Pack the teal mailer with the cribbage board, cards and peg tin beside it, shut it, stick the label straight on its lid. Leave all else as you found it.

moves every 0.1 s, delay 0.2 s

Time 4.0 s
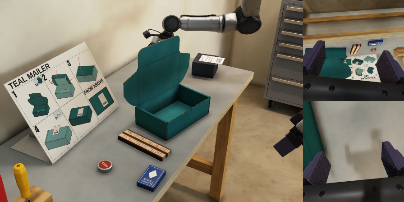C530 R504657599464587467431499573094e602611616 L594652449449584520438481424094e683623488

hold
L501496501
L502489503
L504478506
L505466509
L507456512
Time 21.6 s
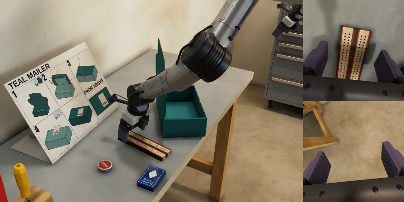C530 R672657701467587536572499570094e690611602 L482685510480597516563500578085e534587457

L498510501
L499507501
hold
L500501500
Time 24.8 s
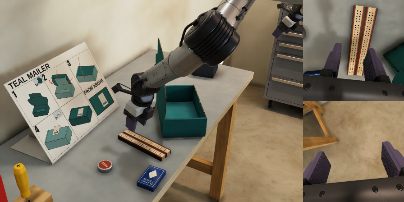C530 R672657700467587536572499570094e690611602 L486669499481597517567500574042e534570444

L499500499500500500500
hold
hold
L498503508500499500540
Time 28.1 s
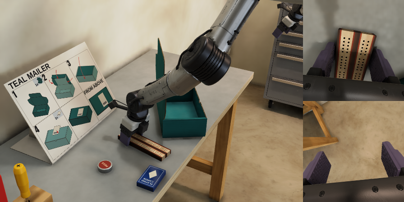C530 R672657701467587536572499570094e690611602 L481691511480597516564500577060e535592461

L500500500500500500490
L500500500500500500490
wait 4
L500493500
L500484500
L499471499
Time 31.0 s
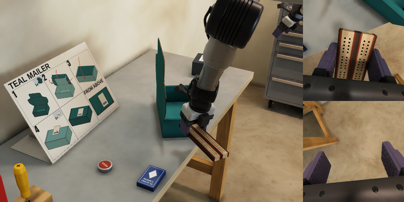C530 R672657701467587536572499570094e690611602 L534667491489597523590500544055e543555433

L492498553500508500500
L489498554500508500500
L489498554500508500500
L490499554500508500500
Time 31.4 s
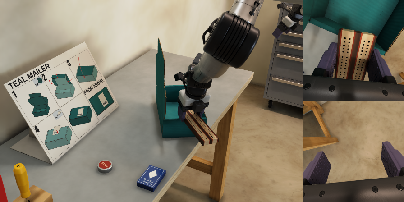C530 R672657701467587536572498570094e690611602 L533667514492597525595500532055e544569438

L489498554500508500500
L489498554500508500500
L489498554500508500500
L490499552500508500500
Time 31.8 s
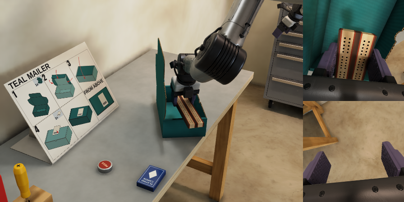C530 R672657701467587536572498570094e690611602 L528666537495596526598500520055e541585450

L491498548500507500500
L493498536499505500500
L495499522500503500500
L498500509500502500500
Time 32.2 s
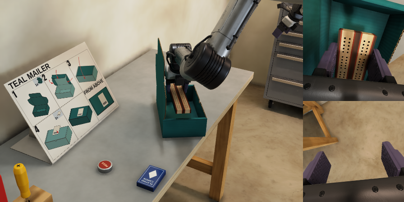C530 R672657701467587536572498570094e690611602 L524666559498596526600500509055e537598467

hold
hold
hold
L500505500
L500512500
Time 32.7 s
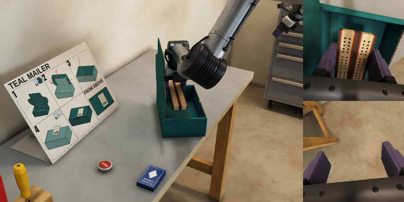C530 R672657701467587536572499570094e690611602 L523666563498597526600500506055e535601472

L501522500
L501530500
L502534500
L501533500
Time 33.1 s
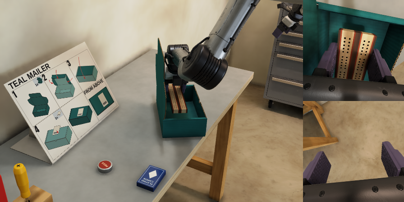C530 R672657701467587536572499570094e690611602 L523671563498597526600500506055e537602473

L501529499
L500524499
L500516500
L500510500500500500515
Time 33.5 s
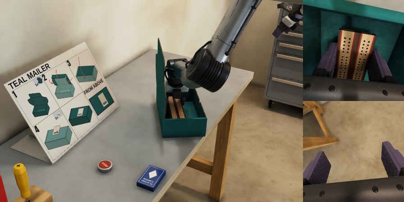C530 R672657701467587536572498570094e690611602 L524685563499597526600500506055e540607478

L500504500
hold
hold
hold
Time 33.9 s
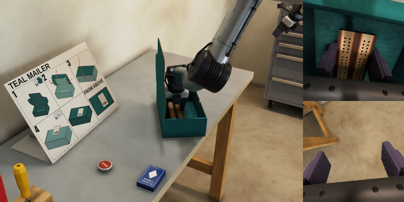C530 R672657701467587536572499570094e690611602 L524690563499597526600500506058e541608480

hold
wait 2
L500494500
L500486500
L500474500e492491491
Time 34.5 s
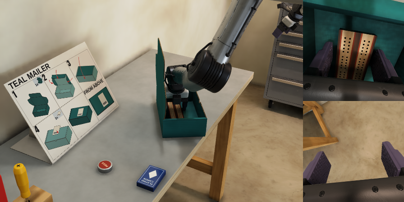C530 R672657701467587536572499570094e690611602 L524690563499597526600500506070e541608480

L500465499e490488488
L501463494499500500500e491486485
L503465488498501500518
L507472477497503501500
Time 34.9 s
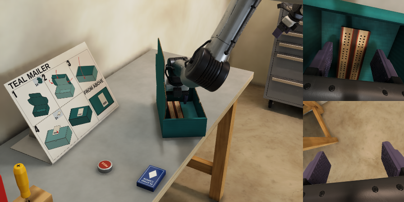C530 R672657701467587536572499570094e690611602 L524680562498597526600500506070e538605476

L510480466496504501500
L513488455494505501500
L514493450493506501500
L514495447493506501500
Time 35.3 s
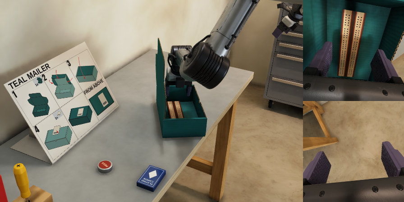C530 R672657701467587536572499570094e690611602 L526667553498598522600502503076e536597466

L514495447493506501500
L514494447493506501500
L515494447493506501500
L515494447493506501500
